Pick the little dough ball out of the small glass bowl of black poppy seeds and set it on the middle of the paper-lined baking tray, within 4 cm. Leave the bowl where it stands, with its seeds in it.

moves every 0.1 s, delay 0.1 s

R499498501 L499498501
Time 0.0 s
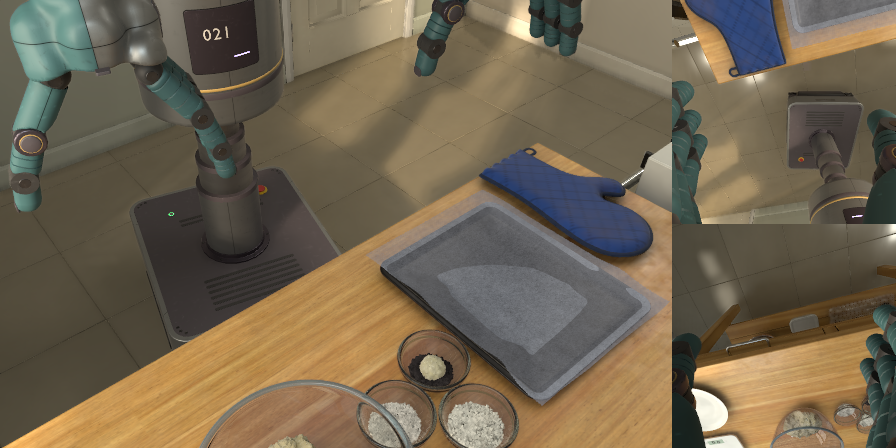C541 R437612409500600501591500542202t500381732i537616735m500616735r463616735e385458483 L563604476500600500409500459202t500620732i537383734m500383734r463383734e533449561

R499498501 Lt500487506i500507503m500507503r500507503
Lt500440517i500522509m500522509r500522509
Lt500389511i500571516m500571516r500571516
Lt500354483i500586512m500586512r500586512
Lt500373462i500578502m500578502r500578502
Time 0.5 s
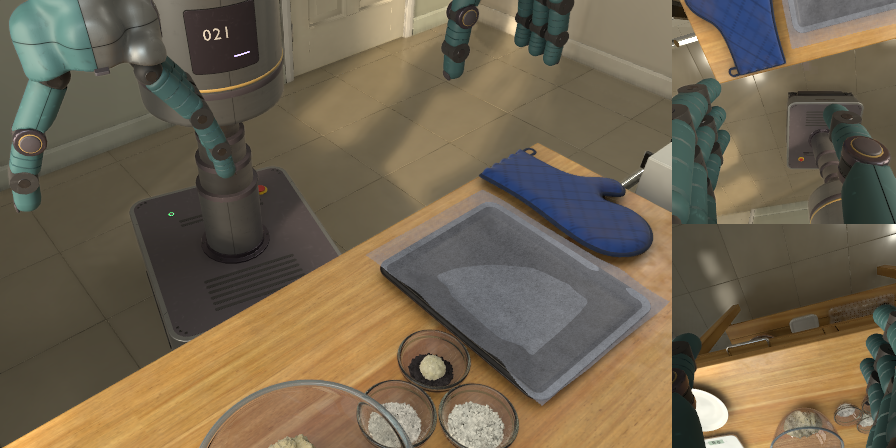C541 R437612409500600501591500542202t500381732i537616735m500616735r463616735e385458483 L563603476500600500409500459087t500544749i537428749m500428749r463428749e533449561

Li500541498m500541498r500541498
Li500514498m500522497r500514498
Lt500468478i500503499m500526498r500503499
Li500496500m500521499r500496500
Lt500509504
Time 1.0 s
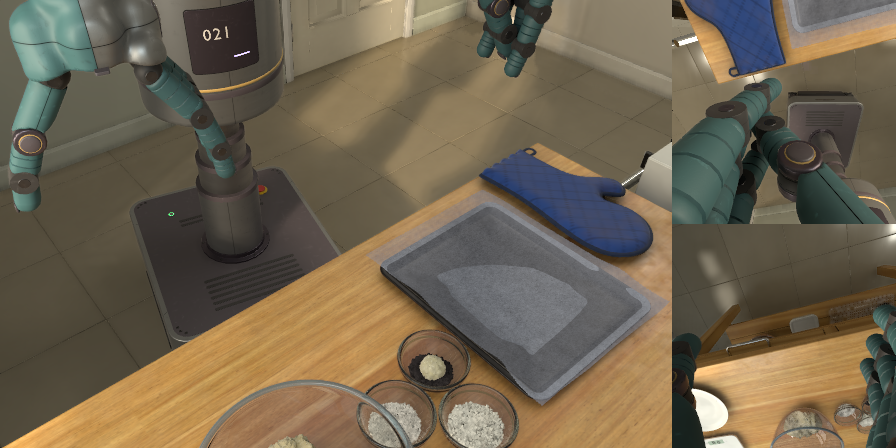C541 R437612409500600501591500542202t500381732i537616735m500616735r463616735e385458483 L563603476500600500409500459000t500471731i537484749m500450753r463484749e533449561

Lt500509504i500495500r500495500
Lt500509504i500495500m500523498r500495500
Lt500509503i500492501r500492501
Lt500509503i500487502r500487502
Lt500509503i500487502r500487502
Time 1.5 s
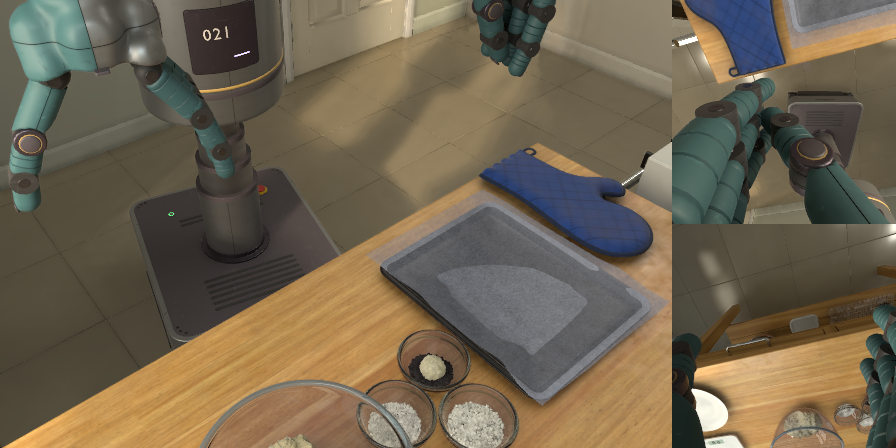C541 R437612409500600501591500542202t500381732i537616735m500616735r463616735e385458483 L563603476500600500409500459000t500486738i537475749m500464752r463475749e533449561

Lt500509503i500487502r500487502
Lt500509503i500487501r500487501
Lt500509503i500487501r500487501
Lt500509502i500487500r500487500
Lt500509502i500488500r500488500
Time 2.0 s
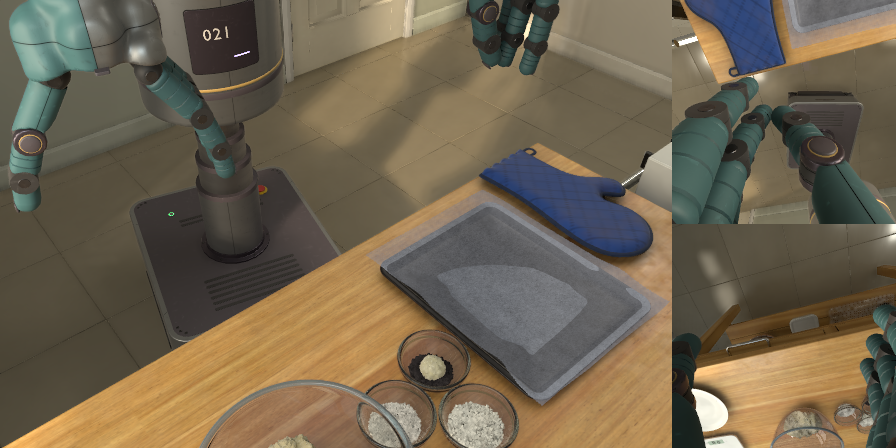C541 R437612409500600501591500542202t500381732i537616735m500616735r463616735e385458483 L563603476500600500409500459000t500500742i537454752m500473751r463454752e533449561

Lt500509502i500489500r500489500
Lt500509502i500488500r500488500
Lt500509502i500490499r500490499
Lt500509502i500493499r500493499
L499497502t500509501i500493499r500493499
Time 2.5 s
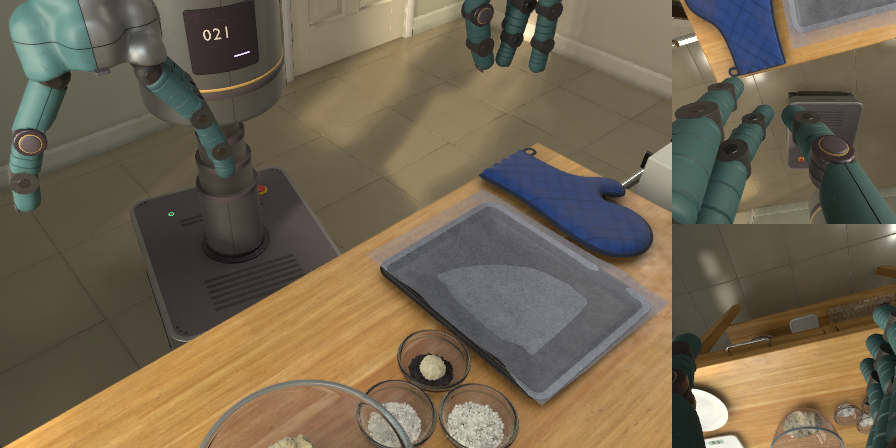C541 R437612409500600501591500542202t500381732i537616735m500616735r463616735e385458483 L563603476500600500409500459012t500514745i537436751m500474751r463436751e533449561

Lt500509501i500489499r500489499
Lt500509501i500489499r500489499
Lt500509501i500491499r500491499
Lt500509500i500494499r500494499
L499499499t500508500i500495499r500495499
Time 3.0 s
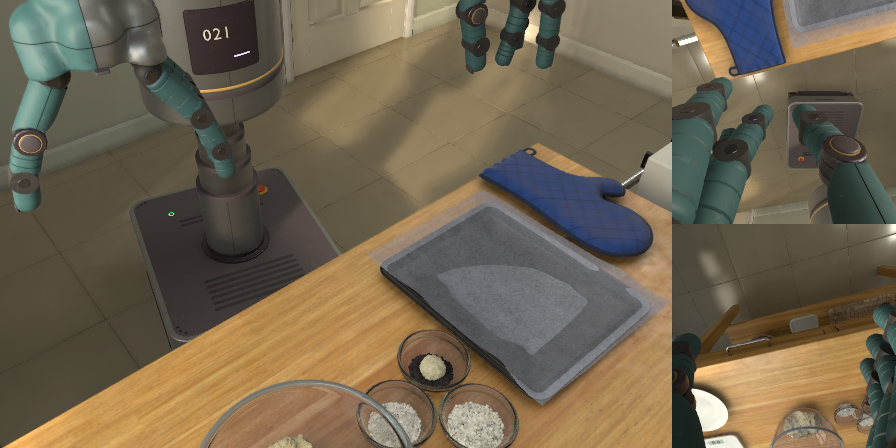C541 R437612409500600501591500542202t500381732i537616735m500616735r463616735e385458483 L562603476500600500409500459024t500527747i537423750m500474751r463423750e533448562

L496501491499500500500t500507499i500495499r500495499
L493503481499500499500t500507499i500495499r500495499
L489506470498499498500t500507499i500494499r500495499
L486508461497499498500t500507499i500495498r500495498
L484510455496499498500t500507499i500495499r500495498
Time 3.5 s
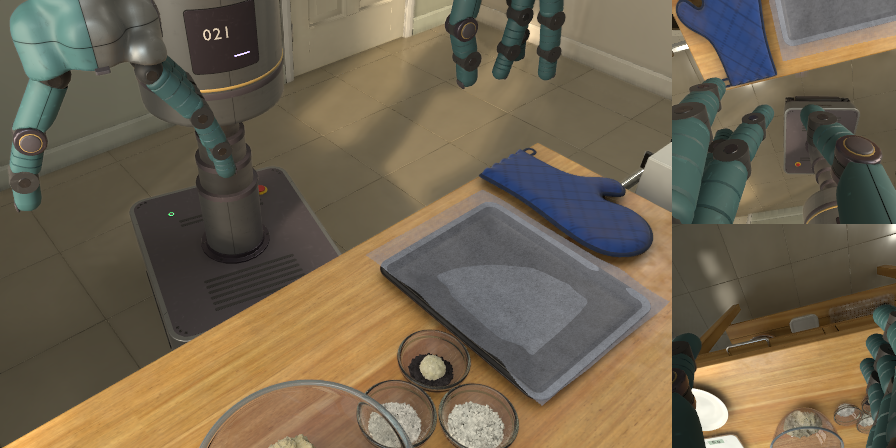C541 R437612409500600501591500542202t500381732i537616735m500616735r463616735e385458483 L558606464501600498409500458036t500538746i537414748m500474751r463415748e531452553

L484510453496499498500t500507498i500495498r500493498
L483510452495498497500t500506498i500492498r500488497
L483510452494498497500t500506498r500488497
L482510451493499497500t500506498i500491497r500489497
L483510451493499496500t500506498i500493498r500491497
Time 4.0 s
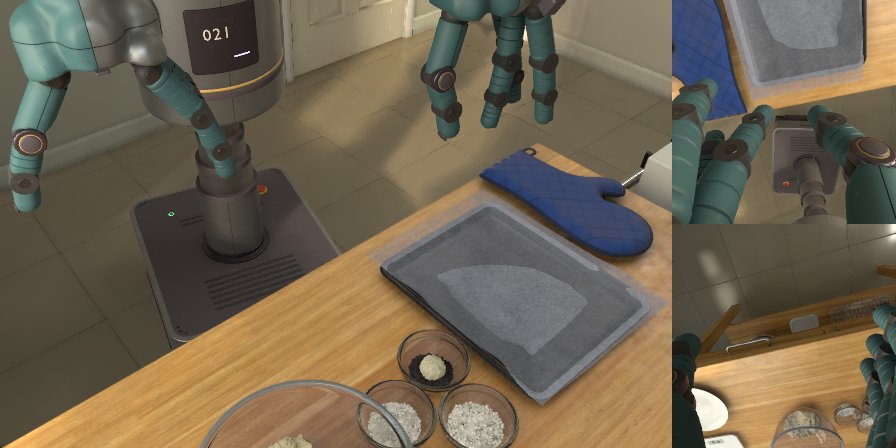C541 R437612409500600501591500542202t500381732i537616735m500616735r463616735e385458483 L551612441504600493411501455044t500546743i537406746m500474751r463402744e526460539

L483511451493498496500t500506498i500492497r500492497
L483511451493498497500t500505497i500491497r500492497e486523471
L484510452493498497500t500502497i500491497r500491497e487525471
L484510451493499497500t500498497i500490496r500491496
L483510451493499497500t500494497i500492497r500493497
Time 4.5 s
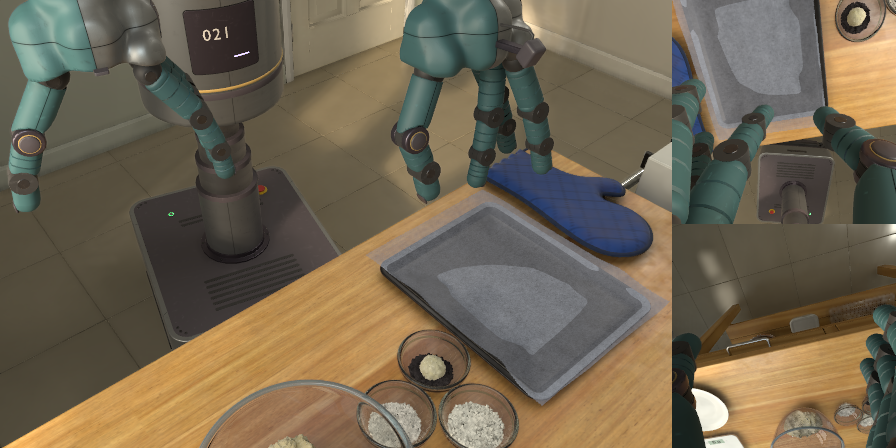C541 R437612409500600500591500542202t500381732i537616735m500616735r463616735e385457483 L541619411510598484412501452049t500552739i537391741m500474751r463387739e516474520

L483510451493499497500t500493497i500492497r500494497
L483510451494499497500t500492497i500491496r500491496
L485511451495499498500t500492497r500492496
L486515453t500493497i500494497r500492496
L489519456t500494497i500492496r500492496
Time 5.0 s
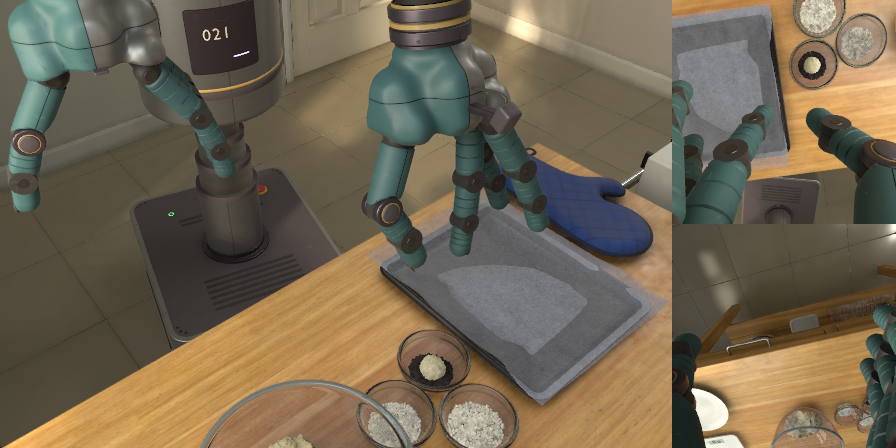C541 R437612409500600500591500542202t500381732i537616735m500616735r463616735e385457483 L532626385513597479413501450038t500541734i537379736m500474751r463375734e507494505

L494525466i500492496r500491495
L499528477i500492496r500492496
L503524488496500499500t500499499i500492495r500493496
L503516495i500493496r500493496
L503506499i500492495
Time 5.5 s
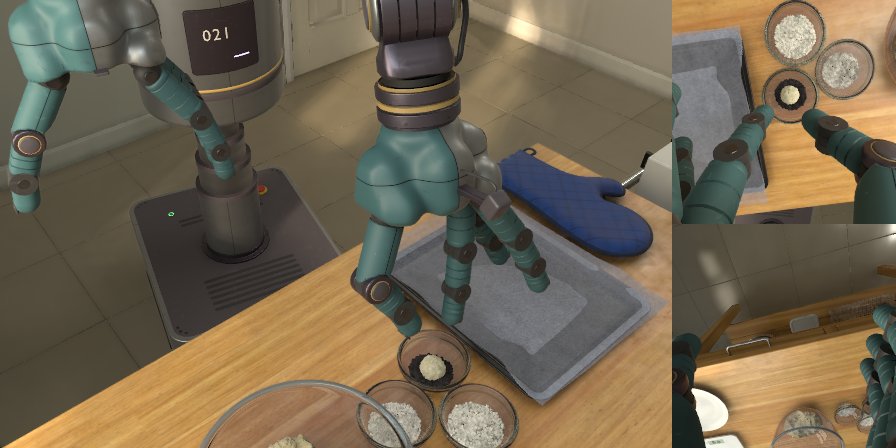C541 R437612409500600501591500542202t500381732i537616735m500616735r463616735e385457483 L531639373514597478413501450034t500537732i537369730m500474751r463364728e503513497

Li500490494r500495496
Li500491494r500496497
Li500491494r500494496
L500498502i500492494r500491494
Lt500497500i500491494
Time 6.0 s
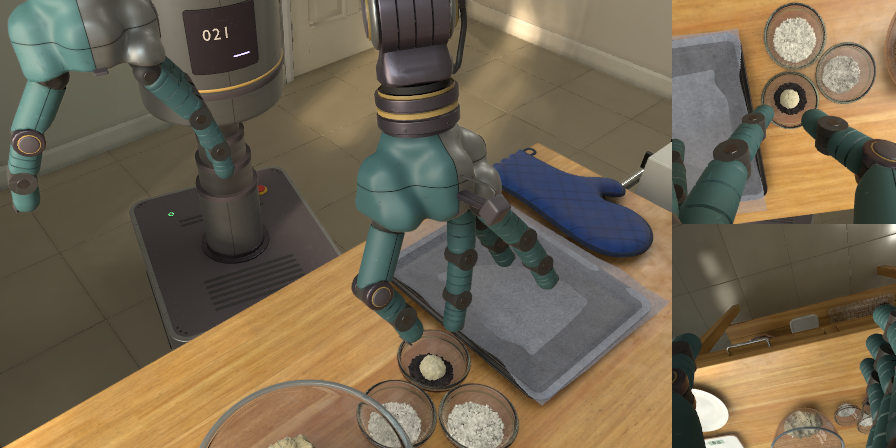C541 R437612409500600501591500542202t500381732i537616735m500616735r463616735e385458483 L531640373514596476413500450034t500536732i537355721m500474751r463356722e504513497

Lt500490501i500491493r500494495
L501498502i500492494r500494495
Lt500490500i500494495r500493495
Li500493494r500492493
Li500494494r500493494
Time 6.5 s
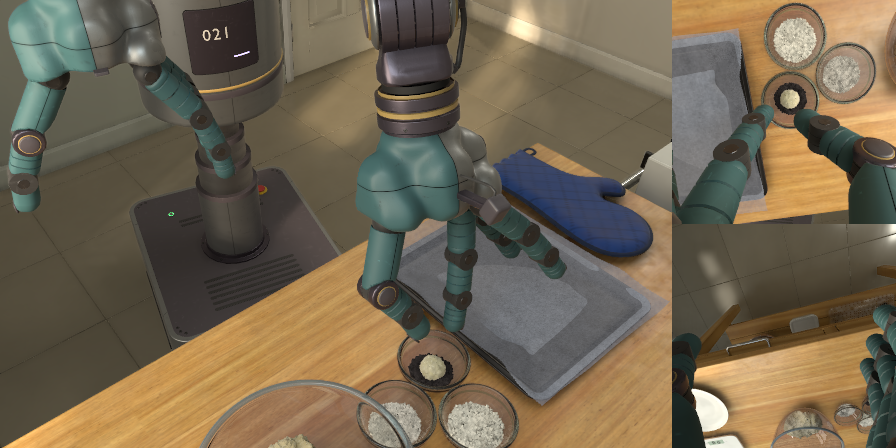C541 R437612409500600501591500542202t500381732i537616735m500616735r463616735e385458483 L531640373514596476413500450022t500525732i537342711m500474751r463344713e504513497

Li500494495r500494495
Lr500494495
hold
hold
hold
hold
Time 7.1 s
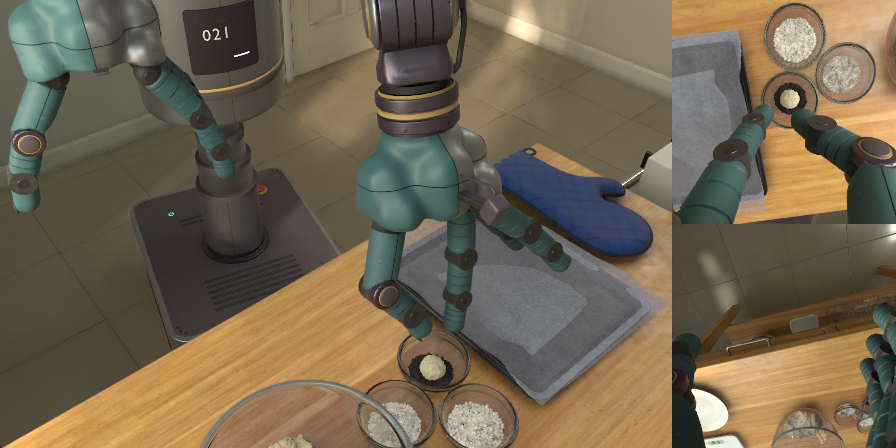C541 R437612409500600501591500542202t500381732i537616735m500616735r463616735e385458483 L531640373514596476413500450021t500524732i537336706m500474751r463336706e504513497

hold
L501497502
hold
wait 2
L497504500
L495510498
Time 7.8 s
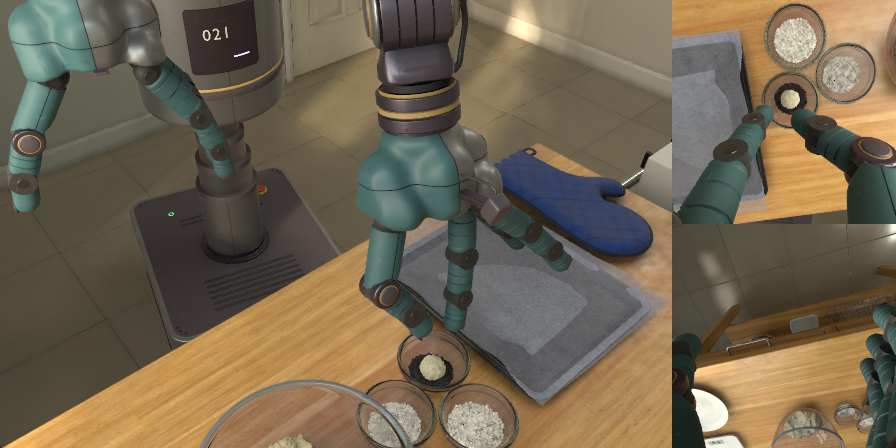C541 R437612409500600501591500542202t500381732i537616735m500616735r463616735e385458483 L531640373514596476413500450021t500524732i537336706m500474751r463336706e504514497

L494514496
L496513495
L498512496
L500512498
L500510498
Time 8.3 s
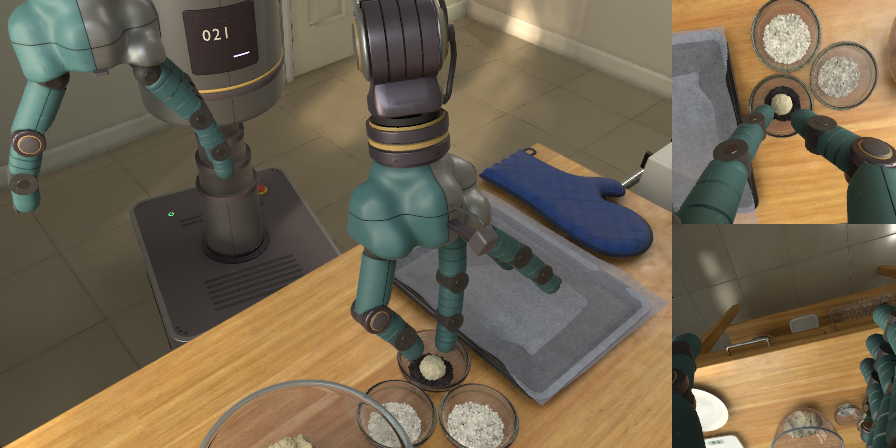C541 R437612409500600501591500542202t500381732i537616735m500616735r463616735e385457483 L529648370514596477413500450021t500524732i537336706m500474751r463336706e502524495

L500508499
L499505499
L499504500
L499503499
L499503500t500501500
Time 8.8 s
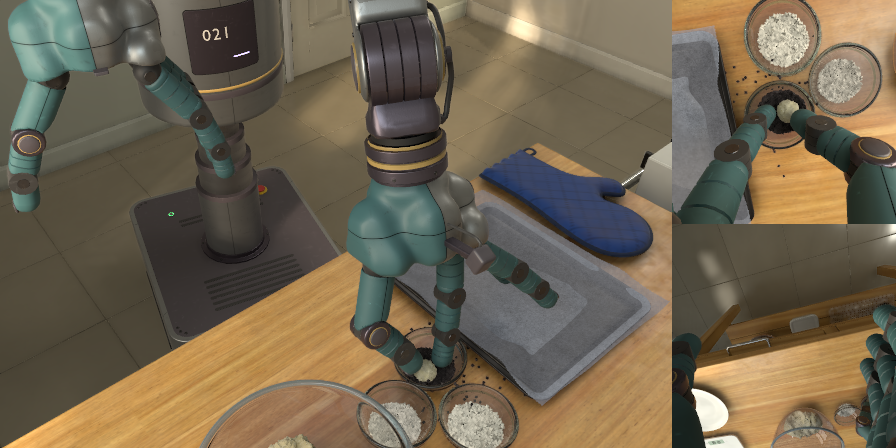C541 R437612409500600501591500542202t500381732i537616735m500616735r463616735e385457483 L528651368514596476413500450017t500522732i537336706m500477750r463336706e501529494

L499503501t500502500
Lt500504501
Lt500506501
Lt500508502
hold
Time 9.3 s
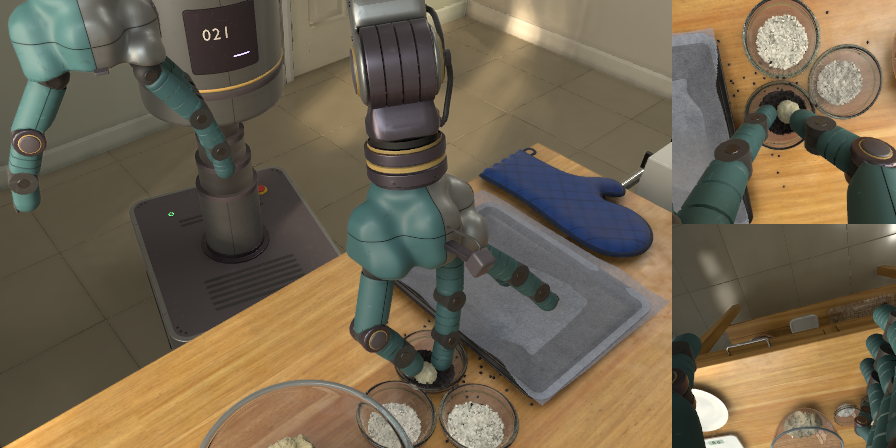C541 R437612409500600501591500542202t500381732i537616735m500616735r463616735e385458483 L528652368514596476413500450016t500523731i537336706m500479750r463336706e501530494

hold
Lt500486496
hold
hold
Lt500496499m500499500
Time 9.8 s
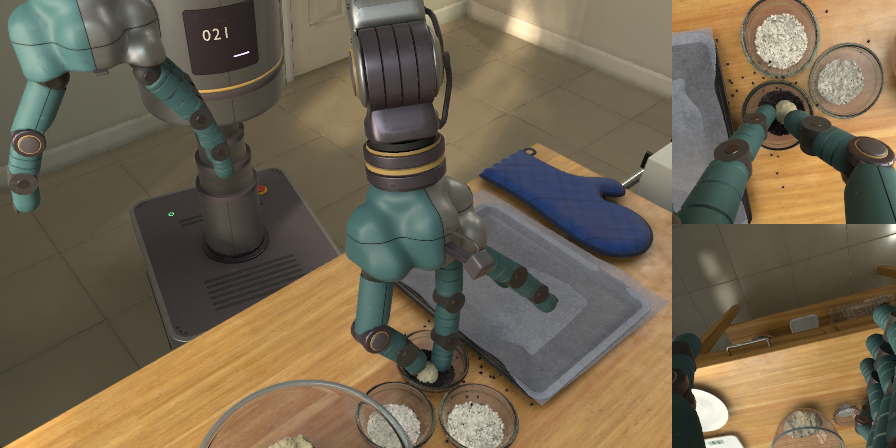C541 R437612409500600501591500542202t500381732i537616735m500616735r463616735e385458483 L528652368514596476413500450008t500512728i537336706m500476751r463336706e501530494

Lt500494498m500499500
Lt500492498
Lt500493498
hold
hold
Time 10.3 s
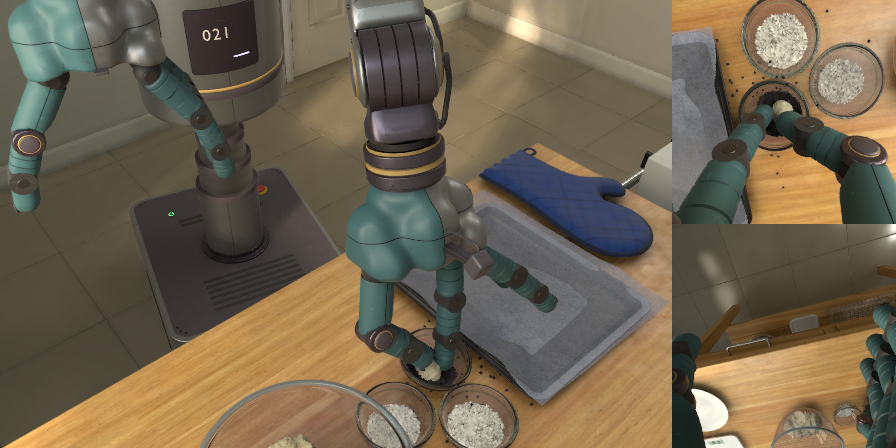C541 R437612409500600501591500542202t500381732i537616735m500616735r463616735e385458483 L528653368514596476413500450003t500505726i537336706m500474751r463336706e501530494

hold
L500491503
L501483503
L504474504
L507473506
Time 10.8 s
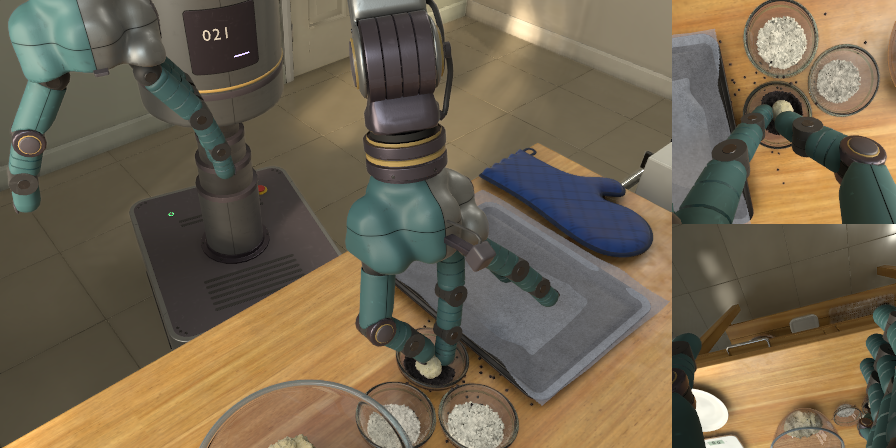C541 R437612409500600501591499542202t500381732i537616735m500616735r463616735e385458483 L528649368514596476413500450002t500504726i537336706m500474751r463336706e501527494

L511478509
L512486510
L509493507
hold
hold
